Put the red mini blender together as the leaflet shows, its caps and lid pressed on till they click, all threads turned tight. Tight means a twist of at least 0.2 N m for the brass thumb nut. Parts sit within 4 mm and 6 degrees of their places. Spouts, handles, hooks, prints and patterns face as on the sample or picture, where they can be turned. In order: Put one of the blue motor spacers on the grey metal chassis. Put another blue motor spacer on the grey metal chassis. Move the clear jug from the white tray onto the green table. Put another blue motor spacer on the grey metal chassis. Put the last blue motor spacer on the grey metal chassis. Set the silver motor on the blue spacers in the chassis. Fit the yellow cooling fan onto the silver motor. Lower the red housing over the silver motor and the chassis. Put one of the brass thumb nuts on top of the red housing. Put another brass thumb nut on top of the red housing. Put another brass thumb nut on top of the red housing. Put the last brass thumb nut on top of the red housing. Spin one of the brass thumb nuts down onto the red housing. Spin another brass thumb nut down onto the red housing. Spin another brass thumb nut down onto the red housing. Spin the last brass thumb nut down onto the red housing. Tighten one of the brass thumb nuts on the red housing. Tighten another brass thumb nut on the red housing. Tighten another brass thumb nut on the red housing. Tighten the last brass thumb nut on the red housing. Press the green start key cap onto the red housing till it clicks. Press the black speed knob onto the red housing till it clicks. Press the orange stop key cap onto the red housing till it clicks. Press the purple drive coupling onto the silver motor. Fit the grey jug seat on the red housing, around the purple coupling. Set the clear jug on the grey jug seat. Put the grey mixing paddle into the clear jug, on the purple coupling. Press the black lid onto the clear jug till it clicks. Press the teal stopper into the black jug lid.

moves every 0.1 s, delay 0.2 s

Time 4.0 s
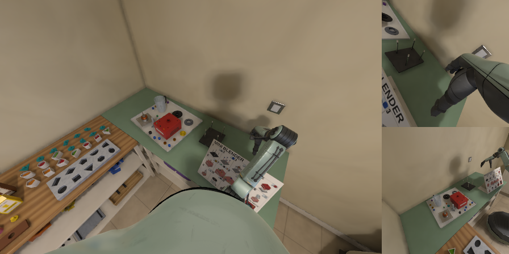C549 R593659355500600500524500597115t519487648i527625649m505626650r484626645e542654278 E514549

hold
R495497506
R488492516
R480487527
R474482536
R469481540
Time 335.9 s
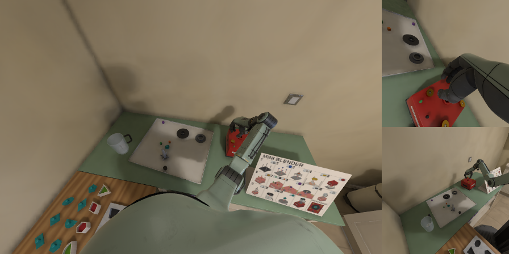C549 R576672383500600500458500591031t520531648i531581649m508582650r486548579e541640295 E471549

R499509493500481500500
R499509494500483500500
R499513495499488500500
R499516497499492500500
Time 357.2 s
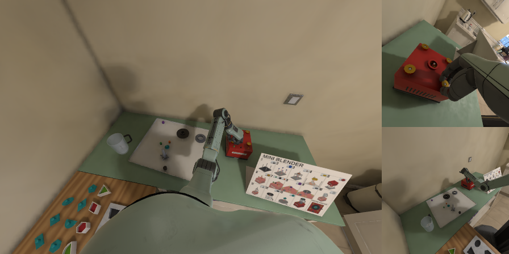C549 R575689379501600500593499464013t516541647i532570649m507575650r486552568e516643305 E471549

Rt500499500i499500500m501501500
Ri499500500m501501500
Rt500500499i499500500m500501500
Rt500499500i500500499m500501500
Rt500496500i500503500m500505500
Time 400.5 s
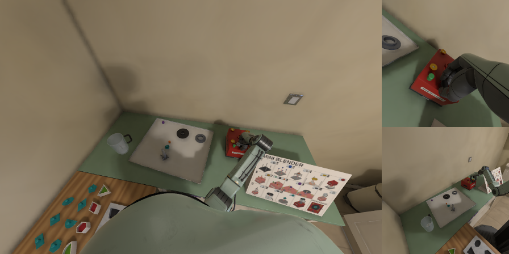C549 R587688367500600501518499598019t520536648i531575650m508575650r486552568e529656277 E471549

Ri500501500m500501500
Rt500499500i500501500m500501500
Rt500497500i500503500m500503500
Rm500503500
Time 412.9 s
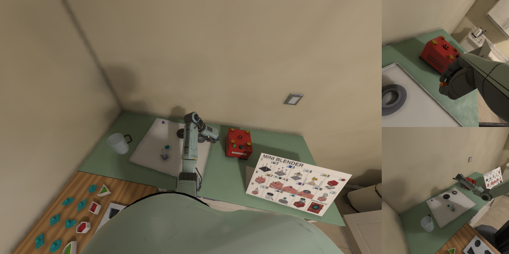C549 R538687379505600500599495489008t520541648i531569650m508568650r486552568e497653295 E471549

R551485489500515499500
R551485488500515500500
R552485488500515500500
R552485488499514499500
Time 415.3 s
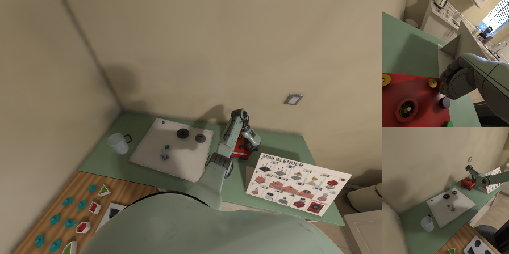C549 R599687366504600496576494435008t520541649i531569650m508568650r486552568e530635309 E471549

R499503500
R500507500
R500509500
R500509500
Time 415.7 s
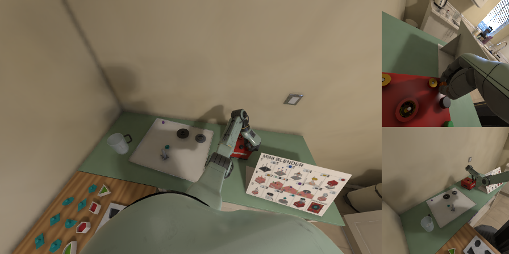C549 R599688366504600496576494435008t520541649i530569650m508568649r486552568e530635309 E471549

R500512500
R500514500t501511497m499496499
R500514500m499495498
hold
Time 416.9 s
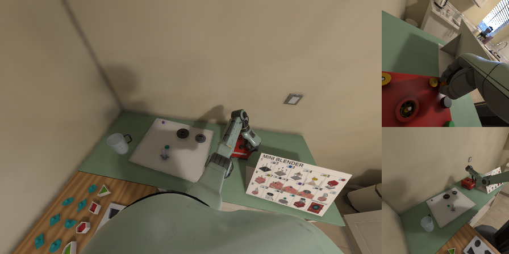C549 R599688365504600496576494435008t520541649i530569650m507568649r486552568e530635308 E471549

Rt500503499i500498499m500499499
R500497500t500499500i500501500m500501500
hold
Ri499501500m500501500
Rt500499500i500501500m500501500
Rt500497500i500503500m500503500
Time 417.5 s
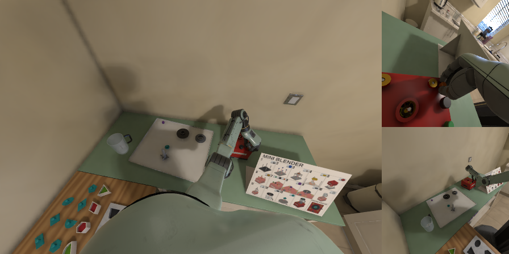C549 R599687366504600496576494435011t520539649i531570650m507569650r486552568e530635309 E471549

Rt500493500i500508500m500508500r500499503
Ri500508500m500510500r500499506
Rm501507500r500499506
Rr500499506
Rr500498505
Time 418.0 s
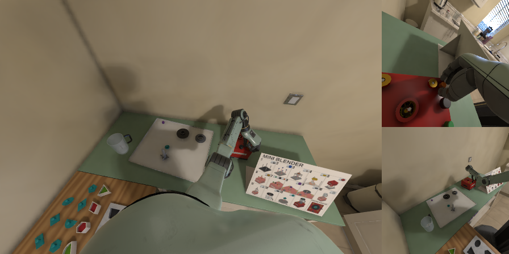C549 R599687366504600496576494435025t520534649i530577650m507577650r486551571e530635309 E471549

Rr500498505
hold
R500498500
R498488501500499500500
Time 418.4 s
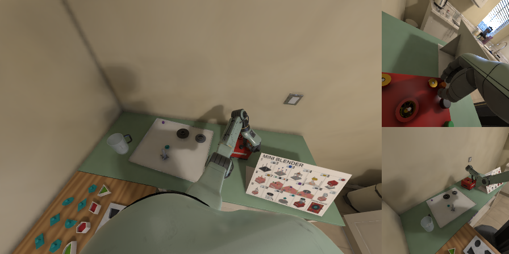C549 R599687366504600496576494435028t520532649i530580650m508580650r487549578e530635309 E471549

R493478503500497500500
R479477510500491500500
R465480518500485500500
R458484522500483500500
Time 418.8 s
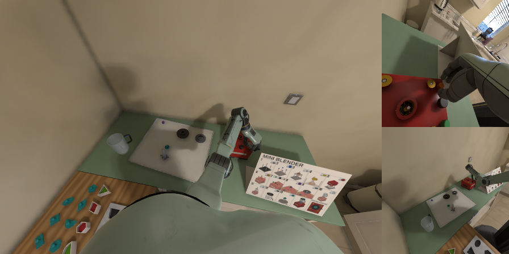C549 R597681367504600496578494438029t520532649i530580650m508580650r486548579e527637308 E471549

R457487523500482500500
R457490522500482500500
R458489522500482500500
R458489522500482500500
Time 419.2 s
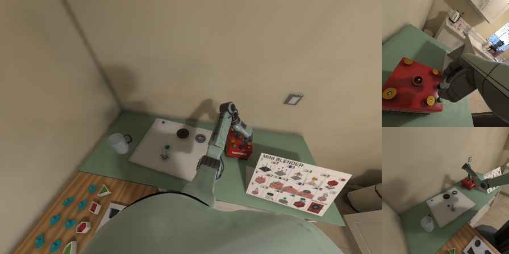C549 R581675375505600497590494458029t520532649i530580650m508580650r486548579e520640308 E471549

R458489523500482500500
R458489522500482500500
R458489522500482501500
R458489522500482501500
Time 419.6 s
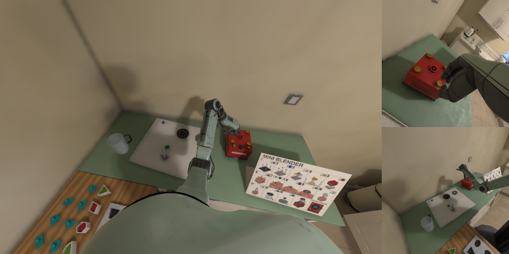C549 R562670385506600499599494484029t520532649i530580650m508580650r486548579e510643307 E471549

R459488522500482500500
R458488522501482500500
R458489522501482500500
R458489522500482500500
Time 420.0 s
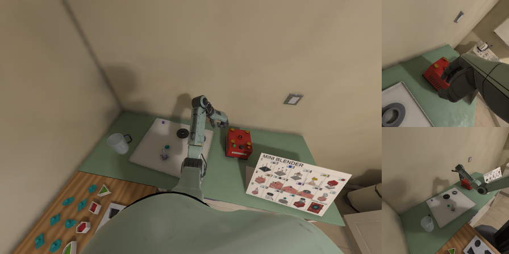C549 R544665395507600500599494512029t520532649i530580650m508580650r486548579e502643309 E471549

R458488522500482501500
R458488522500482501500
R458488522501482500500
R458489522501482500500
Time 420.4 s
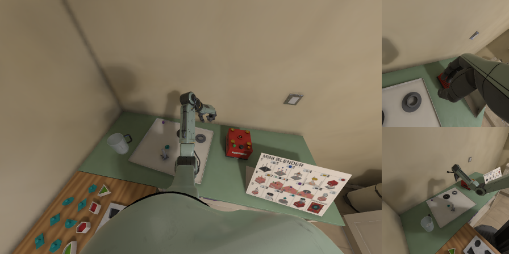C549 R523659406506600502591494542029t520532649i530580650m508580650r486548579e493641311 E471549

R459489522501482501500
R459488522501482501500
R459488522500481501500
R458488523500481500500
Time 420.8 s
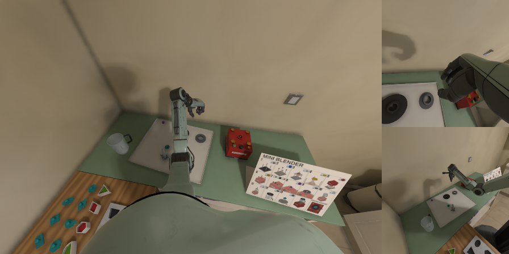C549 R507654415506600504578493563029t520532649i530580650m508580650r486548579e489639314 E471549

R458488523501482500500
R458488522501482501500
R459488522501482501500
R459489522501482501500
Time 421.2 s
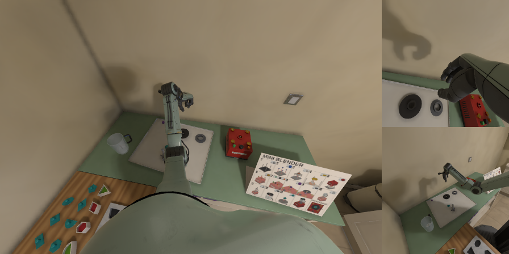C549 R488649425505600505557493582029t520532649i530580650m508580650r486548579e483633318 E471549

R459489523501482501500
R459488523501482501500
R459488523501482501500
R458488522501482501500
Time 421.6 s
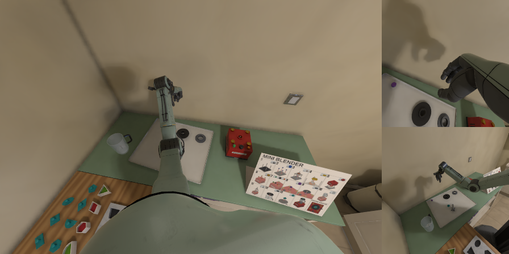C549 R469644435503600506532493594029t520532649i530580650m508580650r486548579e478624324 E471549

R459488522501482501500
R463489521501483500500
R465489519501485500500
R469491517501487501500
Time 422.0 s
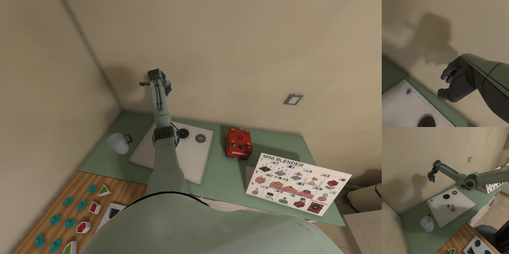C549 R450639444501600507505493600029t520532649i530580650m508580650r486548579e473611331 E471549

R476493515500489501500
R485495509500493501500
R495497504501497501500
hold
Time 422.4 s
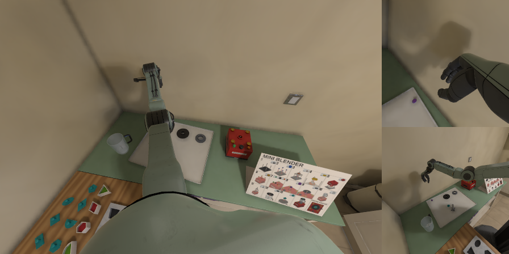C549 R437636452500600506484494599029t520532649i530580650m508580650r486548579e469592337 E471549

hold
hold
R500500500
hold
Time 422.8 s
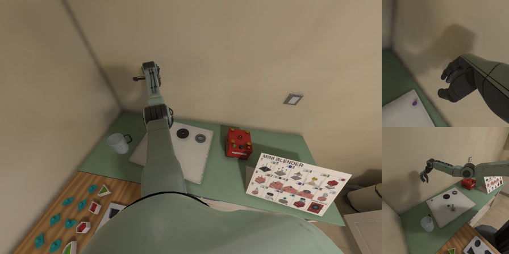C549 R435635453499600507481493598029t520532649i530580650m508580650r486548579e468590338 E471549

R500502500
R500506500e500507500
R500510500e500513500
R500514500e500516500
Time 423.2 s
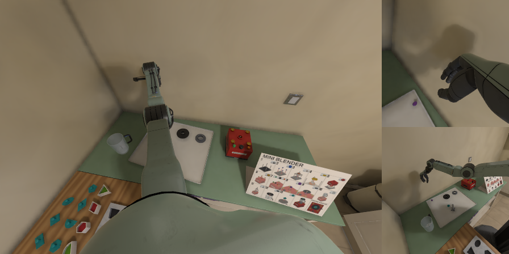C549 R435635453499600507482493598029t520532649i530580650m508580650r486548579e468590338 E471549

R500517500e500518500
R500522500e500521500
R500525500e500523500
R500527500e500524499
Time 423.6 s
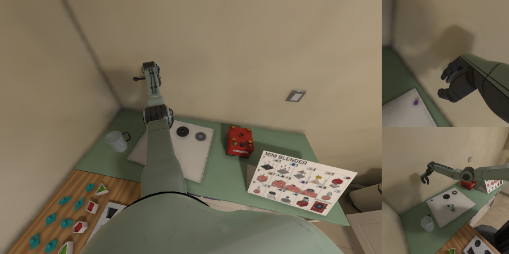C549 R435635453499600507482493598029t520532649i530580650m508580650r486548579e469589337 E471549

R500526500e500523499
R500522500e500522500
R500519500e500521500
R500521500e500522500
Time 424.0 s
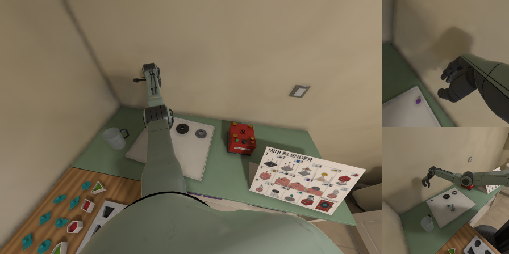C549 R435637453499600507482493598029t520532649i530580650m508580650r486548579e469589337 E471549

R500522500e500522500
R500522500e500523500
R500522500e500523500
R500522500e500523500
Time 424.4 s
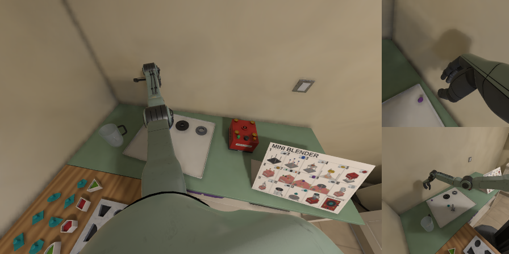C549 R435636453499600507482493598029t520532649i530580650m508580650r486548579e469590337 E471549

R500522500e500522500
R500522500e500522500
R500522500e500523500
R500522500e500523500
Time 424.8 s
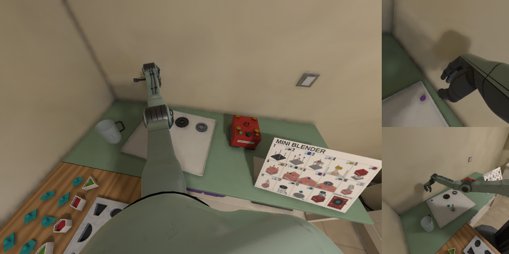C549 R435636453499600507482493598029t520532649i530580650m508580650r486548579e469589337 E471549

R500522500e500523500
R500522500e500523500
R500521500e500522500
R500521500e500522500
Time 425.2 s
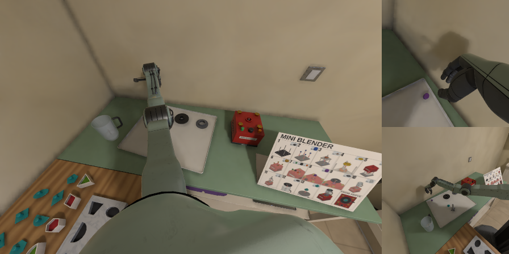C549 R435636453499600507482493598029t520532649i530580650m508580650r486548579e469589337 E471549

R500522500e500523500
R500522499e500523500
R500521500e500521500
R500522500e500521500
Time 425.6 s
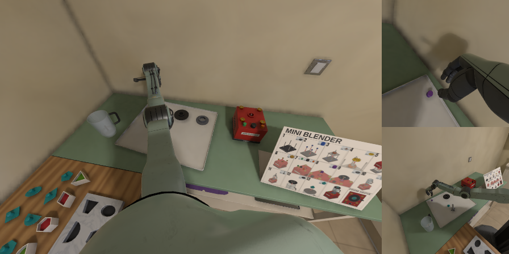C549 R435636453499600507482493598029t520532649i530580650m508580650r486548579e469589337 E471549

R500521500e500522500
R500520500e500522500
R500518500e500521500
R500515500e500519500
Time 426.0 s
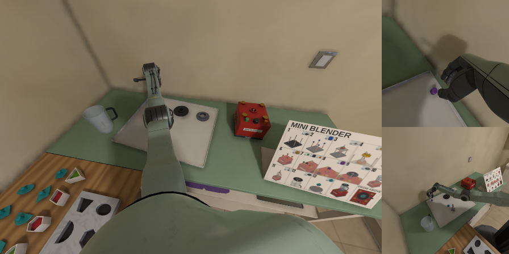C549 R435636453499600507482493598029t520532649i530580650m508580650r486548579e469589337 E471549

R500511500e501513500
R500507499e500508500
hold
hold
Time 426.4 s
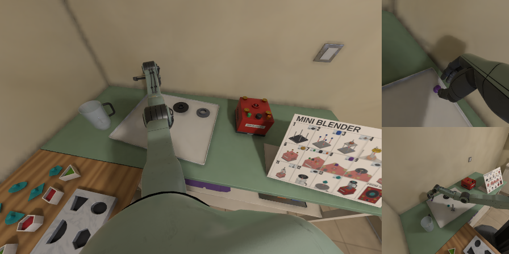C549 R435634453499600507482493598029t520532649i530580650m508580650r486548579e469590337 E471549

hold
hold
R500508501
R500515501
R500517501
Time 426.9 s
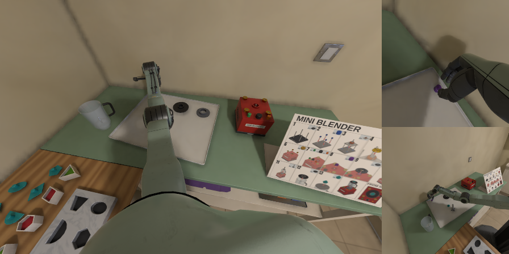C549 R435635453499600507482493598029t520532649i530580650m508580650r486548579e469590337 E471549

R500516500500501500500
R500513500
R500510500
R500505500
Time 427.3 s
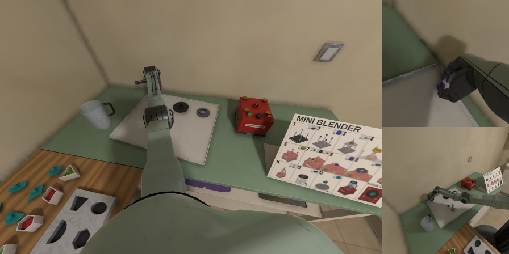C549 R435642453499600507482493598029t520532649i530580650m508580650r486548579e469591337 E471549

hold
R500502500
hold
Rt500502500i500498500m500499500
Rt500506500i500494500m500495500
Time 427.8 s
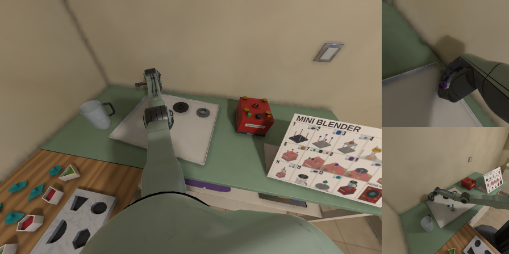C549 R435644453499600507483493598028t520532649i530580650m508580650r486548579e468591337 E471549

Rt500509500i500491500m500492500
R500503500t500505500i500494500
Rt500501500m500495500
Rt501509497i499496498m500497498r500500499
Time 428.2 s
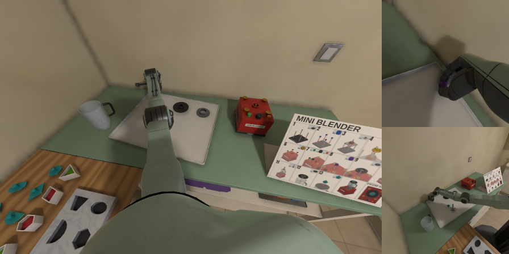C549 R435644453499600507483493598018t520537649i531573650m508575650r486548579e468591337 E471549

Rt501517495i499492497m499494497r500500497
Rt502525491i498489496m499491495r500500496
R500502500t502523492
Ri498488496m500490496r500500497
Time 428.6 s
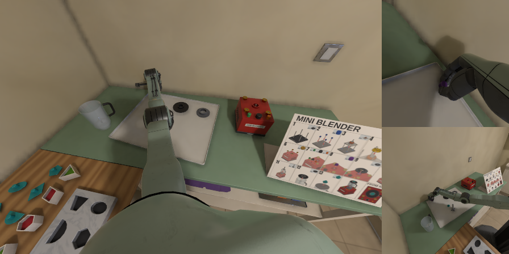C549 R435644453499600507483493598015t520539649i531572650m508573650r487548577e468591337 E471549

R500501500r500500497
R500496500r500500497
R500489500r500501497
R500482501
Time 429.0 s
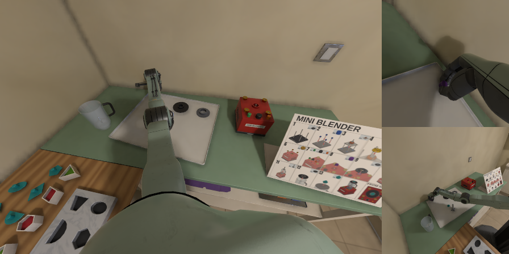C549 R435644453499600507483493598014t520540648i531572650m508573649r487548573e468592337 E471549

R500481500r500501497
R500488500
R500496500r500501497
hold
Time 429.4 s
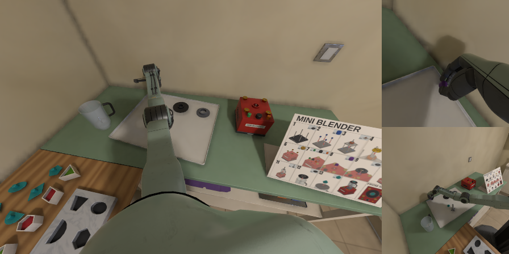C549 R435637453499600507483493598014t520540648i531572650m508573649r486550570e468590338 E471549

hold
R500499500r500501499
R500496500
R500492500e501492500
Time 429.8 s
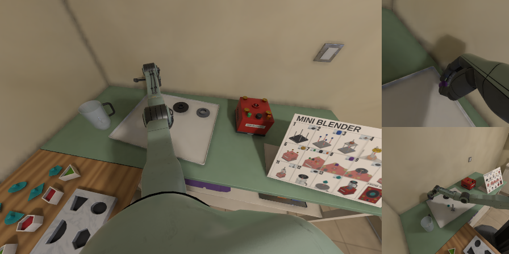C549 R435637453499600507483493598014t520540648i531572650m508573649r486551568e468590338 E471549

R500488500e501487500
R500484499e501483500
R500481499e501481500
R500477500e501478500
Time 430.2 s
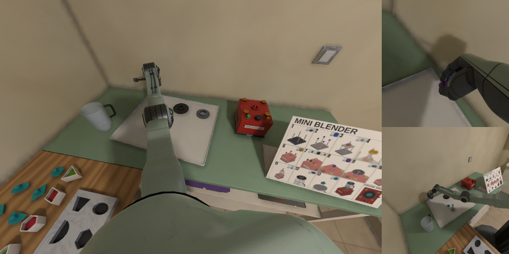C549 R435636453499600507483493598014t520540648i531572650m508573649r486551567e468590338 E471549

R500474500e501476501
R500472500e500475501
R500474500e500476501
R500478500e501478500
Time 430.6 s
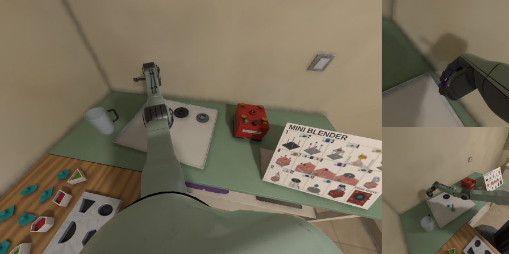C549 R435635453499600507483493598014t520540648i531572650m508573649r486551567e468591338 E471549

R500480500e501479500
R500480500e501479500
R500479499e501479500
R500478499e501479500
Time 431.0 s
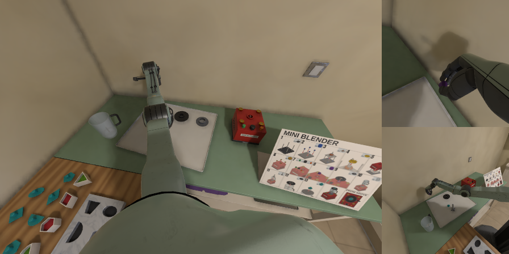C549 R435635453499600507483493598014t520540648i531572650m508573649r486551567e468590338 E471549

R500478500e501478500
R500478500e501477501
R500477500e501477500
R500477500e501478500
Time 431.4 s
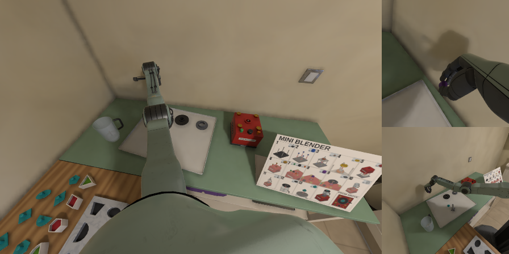C549 R435635453499600507483493598014t520540648i531572650m508573649r486551567e468591338 E471549

R500479500e501479500
R500481500e501480500
R500480500e501480500
R500479500e500479500
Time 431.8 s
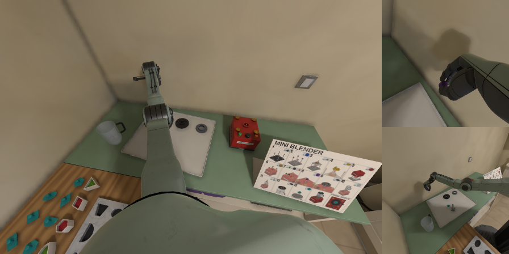C549 R435635453499600507483493598014t520540648i531572650m508573649r486551567e468590338 E471549

R500479499e500479500
R500478499e500478500
R500478500e501478500
R500479500e501478500
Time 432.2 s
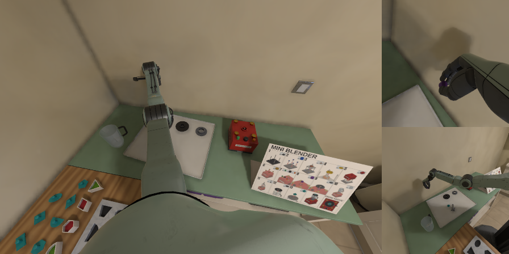C549 R435635453499600507483493598014t520540648i531572650m508573649r486551567e468590338 E471549

R500478500e501478500
R500478500e500478500
R500477500e500477500
R500478500e500478500
